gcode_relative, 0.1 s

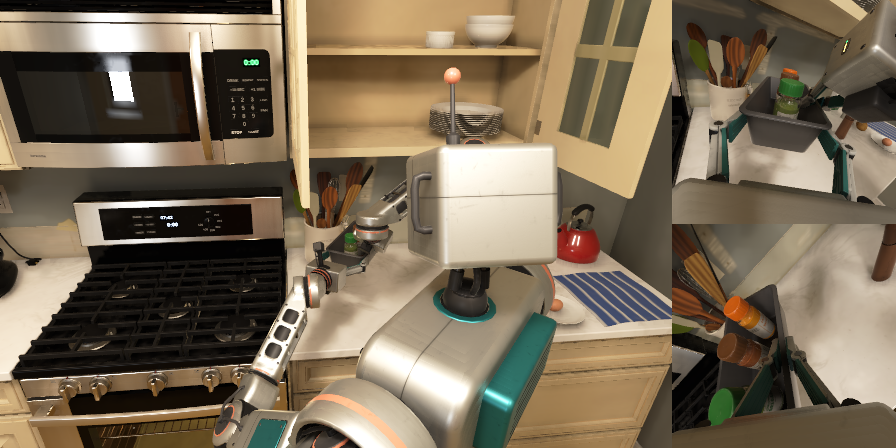R 485 -409 244, 38 -66 -64, -92 -24 -30, 9. L 513 -303 241, 25 -96 -13, -97 -26 0, 112. Camera -154 586 875, 56 -71 -43, -78 -63 1

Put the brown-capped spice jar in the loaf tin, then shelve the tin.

T1 G91 G1 X-5.2 Y-1.7 Z20.3 A0.0 B-0.2 C1.0 S0.0
T2 G91 G1 X-7.1 Y-1.2 Z20.3 A0.0 B0.0 C1.0 S98.9
